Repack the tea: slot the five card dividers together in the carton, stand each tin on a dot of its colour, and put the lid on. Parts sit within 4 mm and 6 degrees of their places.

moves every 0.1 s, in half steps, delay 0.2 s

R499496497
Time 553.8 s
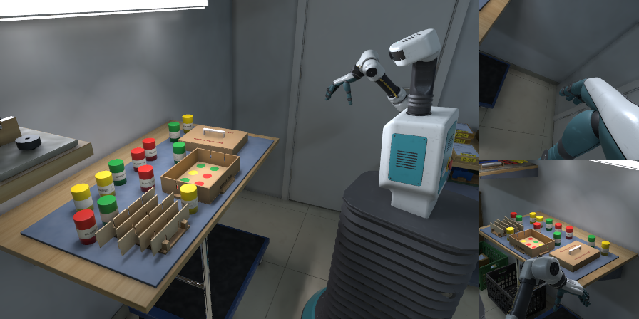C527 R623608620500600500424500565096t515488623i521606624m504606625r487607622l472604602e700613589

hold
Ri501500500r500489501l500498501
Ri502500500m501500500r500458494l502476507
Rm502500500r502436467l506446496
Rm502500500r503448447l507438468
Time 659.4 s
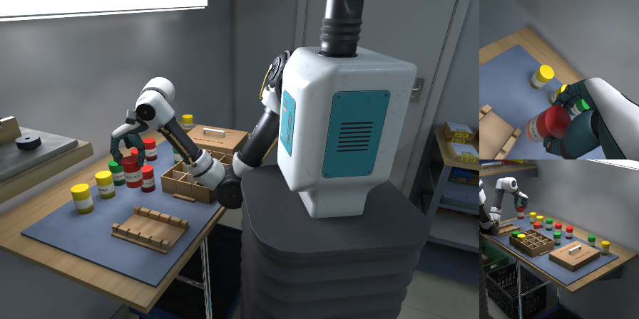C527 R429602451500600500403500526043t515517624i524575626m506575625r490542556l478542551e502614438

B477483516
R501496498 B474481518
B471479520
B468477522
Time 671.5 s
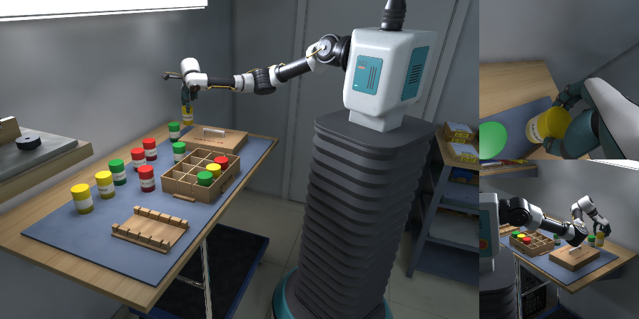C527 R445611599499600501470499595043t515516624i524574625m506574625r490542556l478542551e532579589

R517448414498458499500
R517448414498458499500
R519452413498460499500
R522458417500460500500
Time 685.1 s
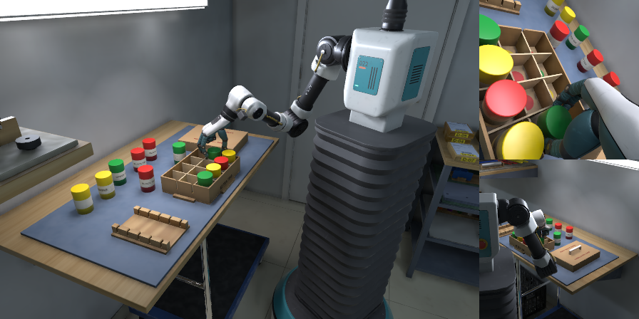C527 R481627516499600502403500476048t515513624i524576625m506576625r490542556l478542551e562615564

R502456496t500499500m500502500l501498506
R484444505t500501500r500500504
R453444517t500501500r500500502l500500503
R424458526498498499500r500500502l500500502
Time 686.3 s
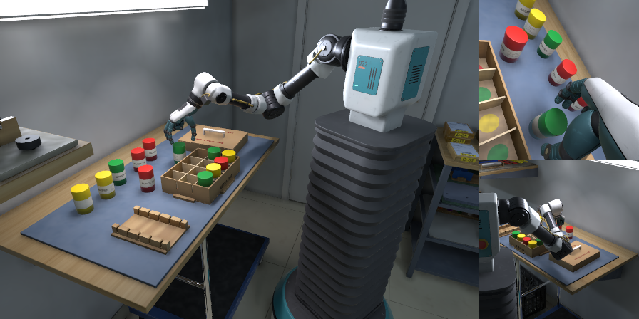C527 R449619528501600500404500474065t515507624i524586625m506587626r490540566l478540559e538598573

hold
hold
R504512497t500505500i500495500m500495500
R503528499
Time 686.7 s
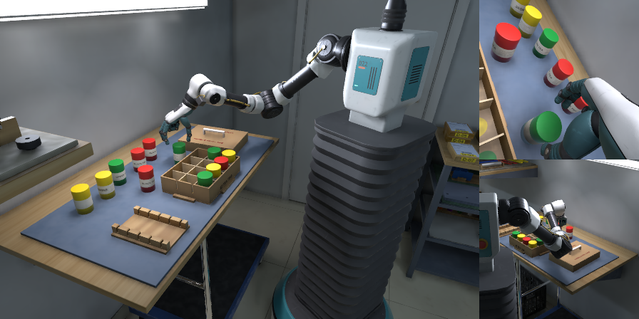C527 R446620529500600500404500473065t515507624i524586625m506587626r490540566l478540559e537598572

R503534499t500505500i500495500m500495500
R503526499t500504500i500495500m500495500
R504514497t500504500i500495500m500495500
Rt500504500i500495500m500494500
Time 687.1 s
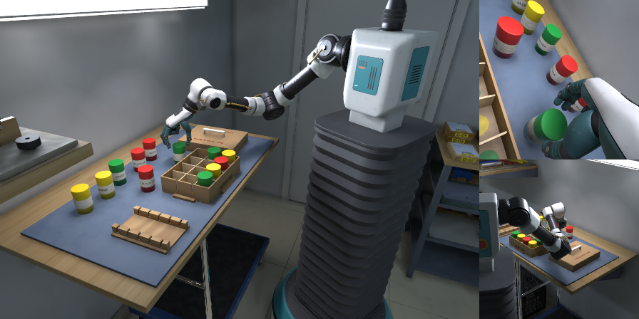C527 R446625529500600500404500473056t515511624i524581625m506582626r490540566l478540559e539600571

Rt500504500i500495500m500494500
Rt500504500i500495500m500494500
Rt500499500i500495500m500500499
Rt500505500i499499500m500498499
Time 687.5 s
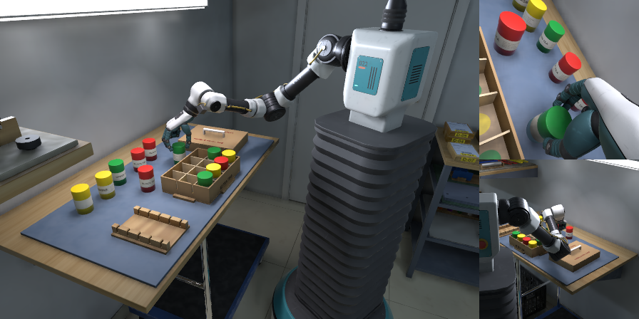C527 R446627529500600500404500473046t515515624i524576625m506576626r490540566l478540559e539600571

Rt501512498i499497499m500495498r500500497l501500498
Rt501519497i499494499m500492498
Rt501518497i499492499m500491498r500500497l501500497
Rt501518497i499490498m500489497r500500497
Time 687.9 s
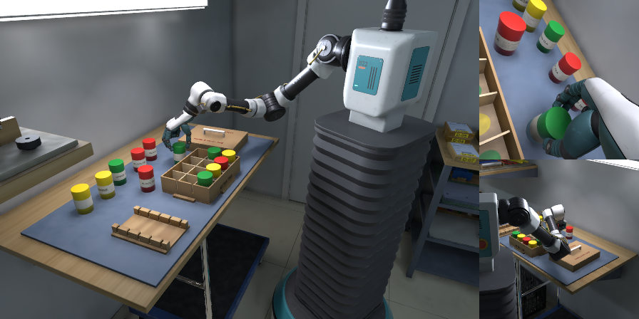C527 R446627529500600500404500473045t515515625i524574625m506575625r490540566l478539559e539600571

Rr500500497l500500498
R502496501i499491498r500500497l500500498
Rm500490498r500500497l500501498
hold
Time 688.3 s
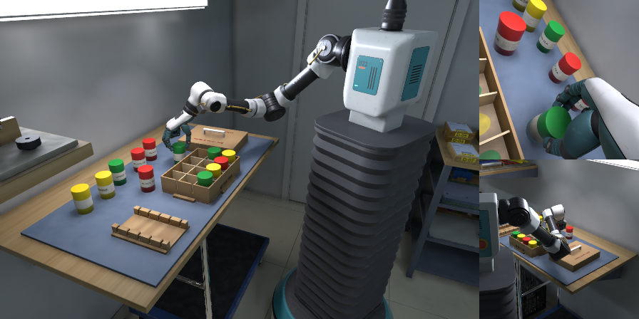C527 R446627529500600500404500473043t515516624i524573625m506574625r490540561l479540555e539600571

Rr500501497l500501498
hold
hold
R503476499r500501499l500501498
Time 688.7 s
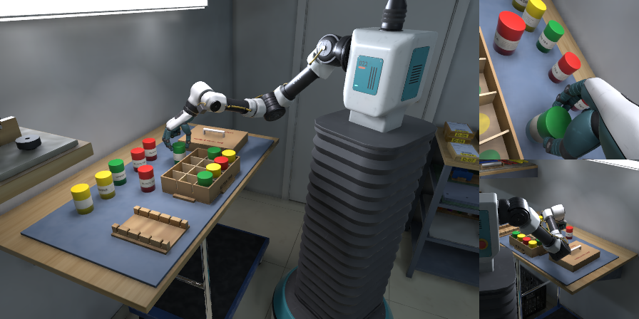C527 R446627529500600500404500473043t515516624i524573625m506574626r490540558l479541553e539600571

R505454498
R514430494
R525418490500502500500r499501499
R538410488
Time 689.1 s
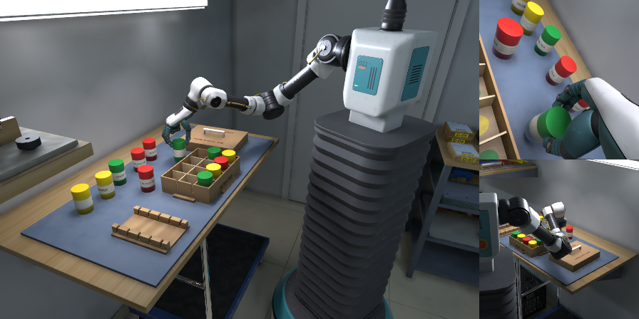C527 R447621529500600499404500473043t515516624i524573625m506574626r490541557l478542551e538599572

R547416486500502500500
R564436481500502500500
R575462475501502498500
R573482476501502498500
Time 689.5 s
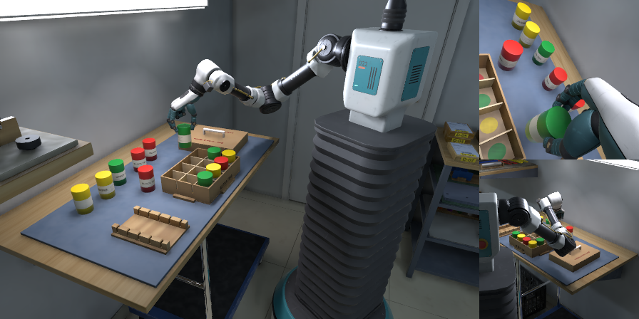C527 R455605527499600500403499475043t515516624i524573625m506574626r490542556l478542551e536594576

R557492480
R533498488
hold
hold
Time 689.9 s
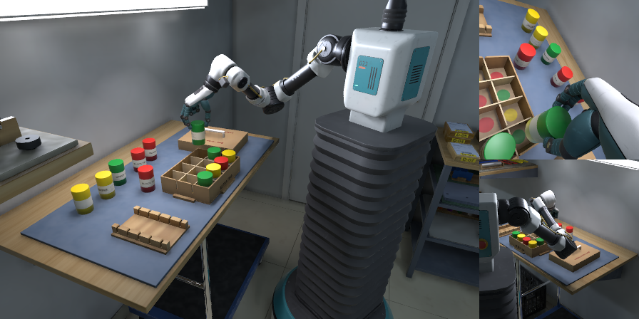C527 R468602523499600500403499476043t515516624i524573625m506574626r490542556l478542551e539596579

R501496498
hold
R505506496502500501500
R503526495504500502500
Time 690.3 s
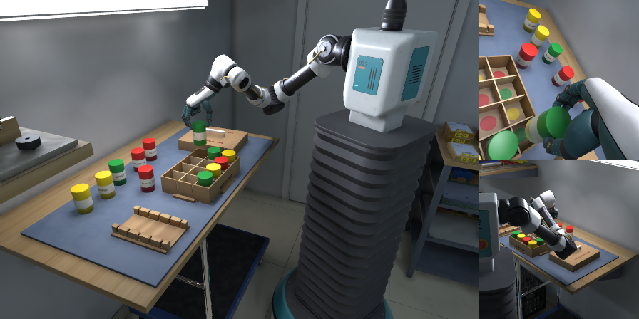C527 R468602523500600500403500476043t515516624i524573625m506574626r490542556l478542551e539596579

R504540493504500502500
R503544495504500502500
R502542496504500502500
R502540496
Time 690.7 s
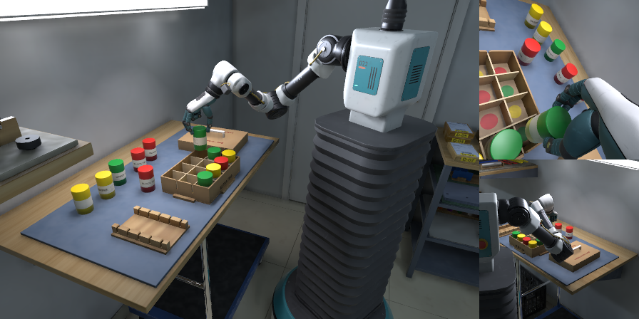C527 R468608522499600502403499476043t515516624i524573625m506574626r490542556l478542551e542600576

R501544498
R501552498t500518497i499492499m500490497r500501500
R503554499
R504544497
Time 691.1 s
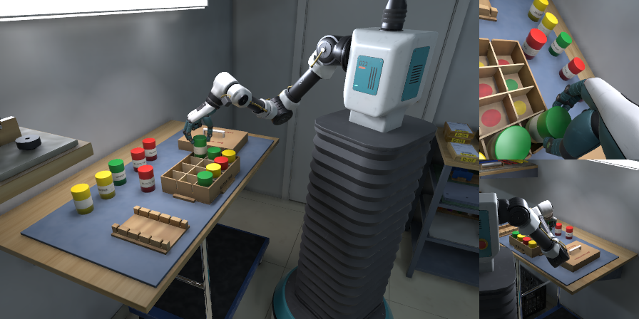C527 R468618522498600503403499476043t515516624i524573625m506574626r490542556l478542551e547605573

R503528499
R501510498
R501500498
hold
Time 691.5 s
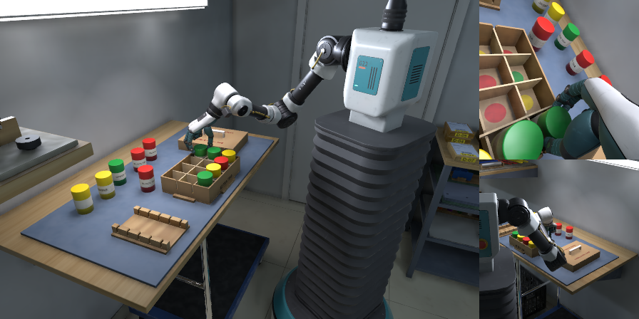C527 R468626522498600503403499476043t514516624i524573626m506574626r490543556l478542551e552608572

hold
R501500498t500509499i500496499m500495499
R501502498t501500500i500500501m500499500
Rt500498500i500502500m500502500
R502500496t500496500i500505500m500504500
R502496496t500491500i500512499m500512500r500499502l500499501
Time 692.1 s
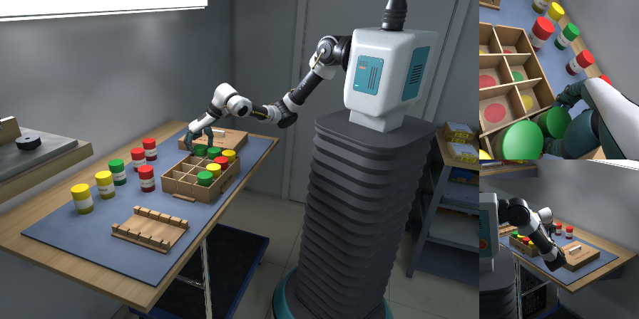C527 R468626522498600503403499476044t514515624i524574626m506574626r490543556l478542551e552608572

R501488498t501491500i500511500m500512500r500498504l501497503
R501470498t501496500m500508500r500499503l500499504
R498448499m500502500r500499506l500499503
R480434503l500500506
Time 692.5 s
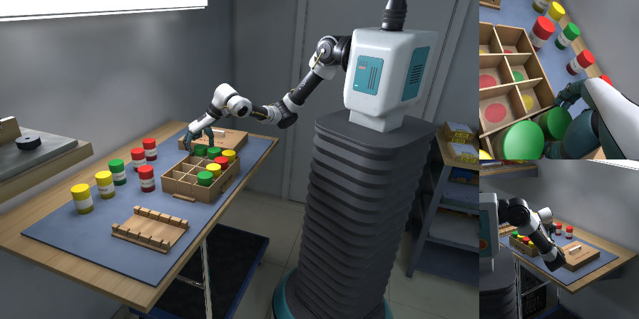C527 R468626522498600503403499476063t514507624i524584625m506585626r490542558l478541552e552608572

R456432511t500501500r500499505
R427448521498502499500r500500502
R408468527r500500502
R398486529498502499500
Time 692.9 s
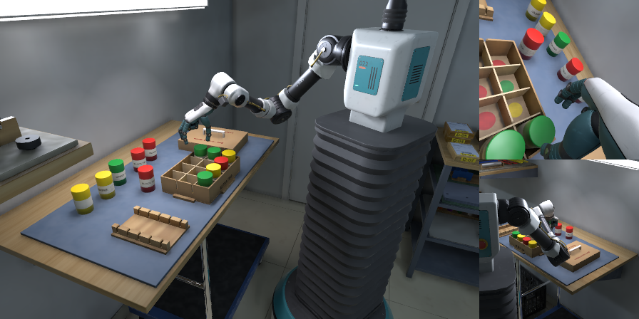C527 R464615523498600503403499476065t515507624i524586626m506587626r490541564l478539558e544603573

R397494531
R398506529497502501500
R400518530
R405528528499502502500
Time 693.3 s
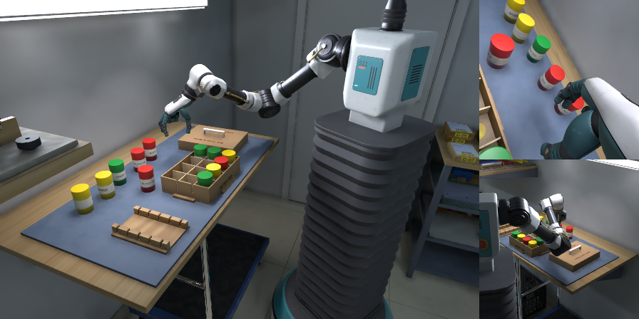C527 R444611530500600502403500477065t515507624i524586626m506587626r490540566l478540559e533596568

R410530526499502502500
R421528523
R440522517
R466514510
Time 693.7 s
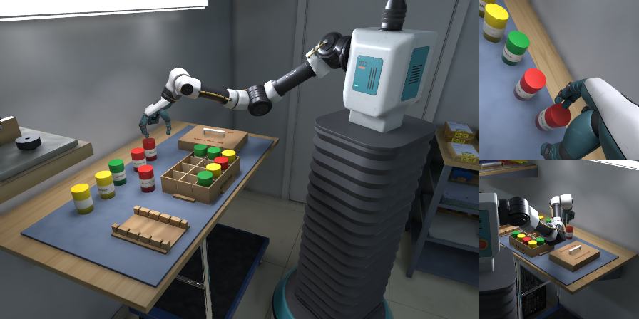C527 R424616536500600500402500478065t515507624i524586626m506587626r490540566l478540559e523589557

R490504502
hold
hold
hold
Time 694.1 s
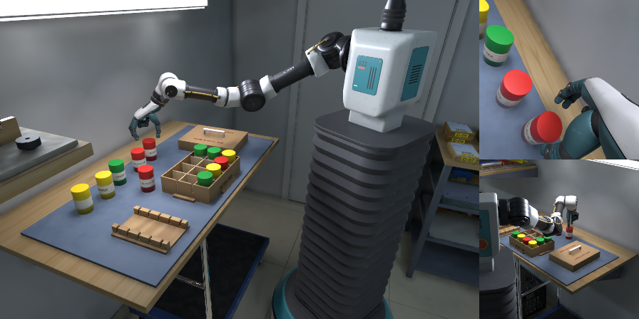C527 R415620538500600500402500478065t515507624i524586626m506587626r490540566l478540559e518582550

hold
R503512499t500505500i500497500m500495500
R503524499i500496500
R504530500t500505500m500495500
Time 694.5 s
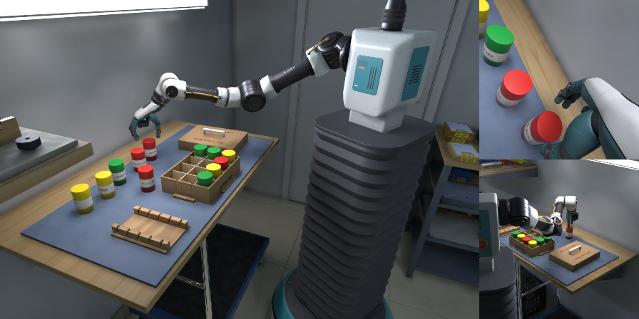C527 R415620538500600500402500478065t515507624i524586626m506587626r490540566l478540559e518583550

R504526502500500500500t500504500i500496500m500494500
R506514501t500504500i500495500m500494500
R504502500t500504500m500494500
Rt500504500i500494500m500494500
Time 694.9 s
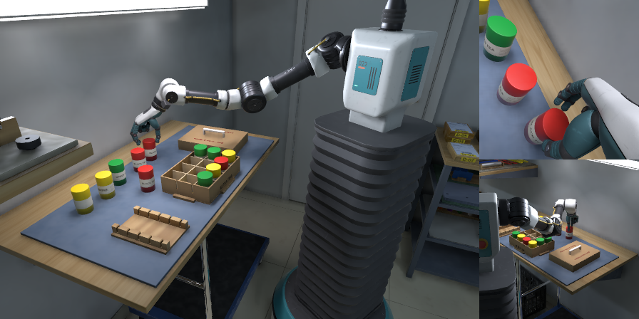C527 R415626539500600500402500478054t515512624i524582626m506581626r490540566l478540559e518583549

Rt500499500i500494500m500494500
Ri500494500m500499499
Ri500493500
Rt500502500i500498500m500498499
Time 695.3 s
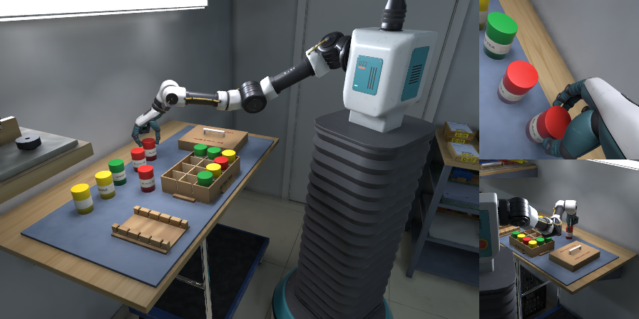C527 R415627539500600500402500478046t515514625i524575626m506575626r490540566l478540559e518584549

Rt500509499i499497499m500494499r500500499
Rt501517498i499494498m500491498r500500497l501500498
Rt501520497i499492498m500491498
Rr500500497l501501497
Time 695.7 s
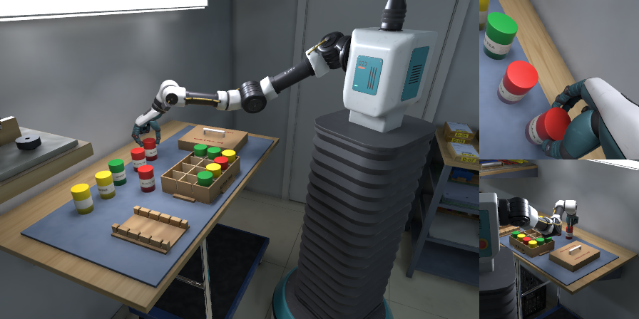C527 R415627539500600500402500478046t515512624i524573626m506573625r490540566l478540559e518584549

R505494498t501519497i499491498m500490497r500500497
Rl501500498
Rr500500497l500500498
hold
